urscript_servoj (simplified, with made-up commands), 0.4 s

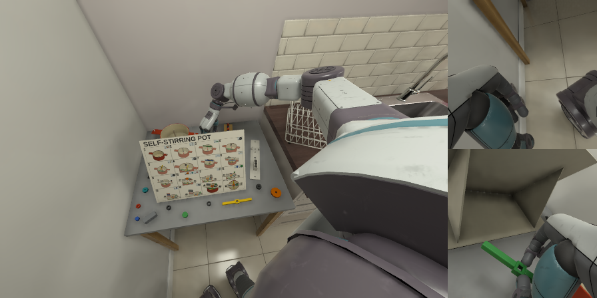R joints 79 54 -93 75 126 -67 -96, 647 -340 881, 0 3 -100, -20 98 3, 7, tips 24 38 133, 27 74 135, 9 55 80. L joints -37 18 -9 114 2 -55 19, 78 221 561, -45 -1 -89, -89 0 45, 30, tips 21 -33 153, 30 -83 154, 6 -83 155. Torso joints 559. Base. Head -36 51. Camera 103 -45 1533, 51 -37 -78, -59 -81 0
right: servoj([1.3825, 0.9496, -1.6246, 1.3136, 2.1919, -1.1642, -1.6784])
right: rq_move(241)
right: set_thumb([0.024, 0.038, 0.133])
right: set_index([0.027, 0.074, 0.135])
right: set_middle([0.009, 0.055, 0.080])
left: servoj([-0.6521, 0.3099, -0.1615, 1.9832, 0.0408, -0.9595, 0.3307])
left: rq_move(192)
left: set_thumb([0.021, -0.033, 0.153])
left: set_index([0.030, -0.083, 0.154])
left: set_middle([0.006, -0.083, 0.155])
set_torso([0.559])
set_base([0.000, 0.000, 0.0000])
set_head([-0.6285, 0.8908])

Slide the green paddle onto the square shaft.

right: servoj([1.4157, 0.9847, -1.6382, 1.4006, 2.1786, -0.9584, -1.3935])
right: rq_move(255)
right: set_thumb([0.025, 0.041, 0.132])
right: set_index([0.027, 0.070, 0.133])
left: servoj([-0.6510, 0.3098, -0.1611, 1.9852, 0.0403, -0.9599, 0.3307])
left: rq_move(191)
left: set_index([0.030, -0.084, 0.155])
set_base([0.000, 0.000, -0.0001])
